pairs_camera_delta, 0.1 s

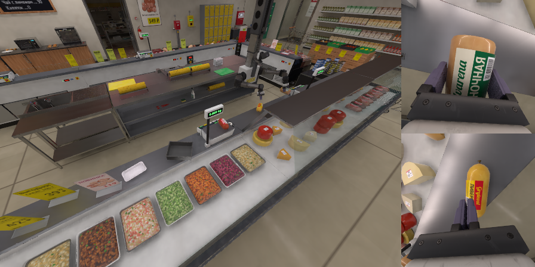R 876 -503 2027, 19 93 30, -92 7 37, 3. L 1333 -679 2182, 27 88 38, -79 43 -43, 80. Base. Camera 1257, 0 -71 -71

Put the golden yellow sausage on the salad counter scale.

R: position x=+3 y=-2 z=+20 rotation rx=+0.0 ry=+3.5 rz=+3.5 grip=+40 | L: position x=+0 y=-2 z=-2 grip=-10 | base forward=+0 left=+0 turn_left=+0.0
